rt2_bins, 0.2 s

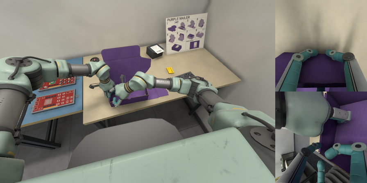R 449 69 88, 19 71 -68, -39 -58 -72, 14, tips 0 -8 150, 17 9 108, -16 10 108. L 534 86 16, 5 2 -100, 82 57 5, 26, tips 0 23 146, 17 -10 148, -17 -10 142. Base. Head -13 55. Camera 90 -16 629, 56 -13 -82, -22 -98 0

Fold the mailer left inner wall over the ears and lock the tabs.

0 128 128 128 128 128 128 217 128 129 127 128 128 128 128 128 128 128 128 128 128 128 128 210 128 128 128 128 128 128 129 128 129 128 128 128 128 128
